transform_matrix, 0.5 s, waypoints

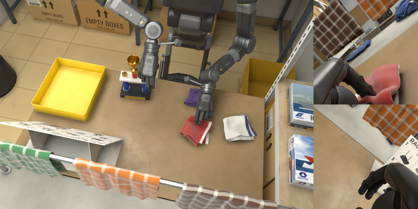R 477 -96 223, 0 0 -100, 100 0 0, 21, tips 15 29 124, 24 65 125, 6 65 125, -10 40 66, -21 39 59. L 516 132 35, 53 0 -85, -85 0 -53, 3, tips 9 -32 124, 24 -47 125, 7 -52 127, -10 -43 56, -22 -42 51. Base. Camera 1177 70 1173, -53 -11 -84, -22 98 1
right matrix: 0.000 1.000 0.004 0.477 1.000 0.000 0.003 -0.096 0.003 0.004 -1.000 0.223; gripper: 0.021; thumb: 0.015 0.029 0.124; index: 0.024 0.065 0.125; middle: 0.006 0.065 0.125; ring: -0.010 0.040 0.066; little: -0.021 0.039 0.059
left matrix: 0.003 -0.845 0.534 0.516 -1.000 -0.002 0.003 0.132 -0.001 -0.534 -0.845 0.035; gripper: 0.003; thumb: 0.009 -0.032 0.124; index: 0.024 -0.047 0.125; middle: 0.007 -0.052 0.127; ring: -0.010 -0.043 0.056; little: -0.022 -0.042 0.051
base: 0.000 0.000 0.000

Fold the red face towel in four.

right matrix: -0.011 1.000 0.003 0.478 1.000 0.011 0.001 -0.096 0.001 0.003 -1.000 0.223; thumb: 0.015 0.028 0.125; little: -0.021 0.039 0.058
left matrix: 0.003 -0.851 0.526 0.514 -1.000 -0.002 0.002 0.132 -0.001 -0.526 -0.851 0.029; gripper: 0.000; thumb: 0.019 -0.066 0.110; index: 0.018 -0.033 0.118; middle: 0.005 -0.032 0.116; little: -0.021 -0.042 0.052
